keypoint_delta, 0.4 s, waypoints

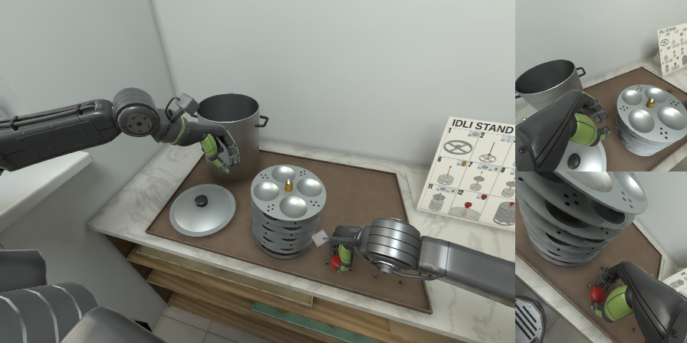R 199 520 239, -2 98 -18, 10 18 98, 25, tips 16 27 124, 24 68 125, 6 66 125, -10 42 56, -22 42 51. L -66 342 392, 45 87 -20, -40 0 -92, 12, tips 15 -33 125, 24 -60 125, 6 -60 125, -10 -40 66, -22 -39 59. Base. Camera 1440, 0 68 73, 100 0 0

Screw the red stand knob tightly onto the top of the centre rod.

R493404516501503514498498486t500513497i499494499m501493498r500500500l501499501 L498500499502500497504500506t500500500i500500500r500500499l501500500 B500499500
